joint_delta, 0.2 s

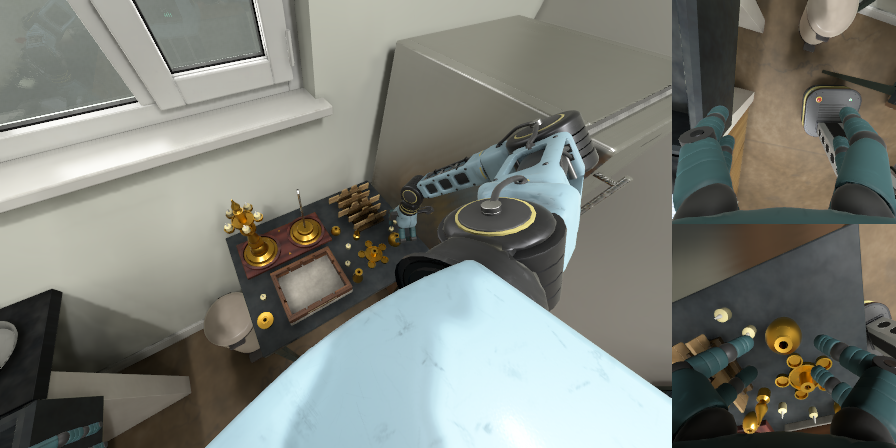R joints 56 89 -109 91 87 -37 -142, 278 -525 73, 0 -1 -100, -84 55 0, 57, tips 19 -36 120, 19 36 120, -19 37 119, -19 -37 120. L joints -25 65 12 120 63 -89 112, 339 393 210, 0 0 -100, 0 -100 0, 112, tips 19 66 131, 19 -66 131, -19 -66 131, -19 66 131. Torso joints 835. Base. Head -43 55. Camera 105 -50 764, 42 -39 -82, -68 -73 0

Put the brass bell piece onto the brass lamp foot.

R500500500499502500498502t500499500i500501500m500501500r500500500 L499500501500500500500500 B500500500
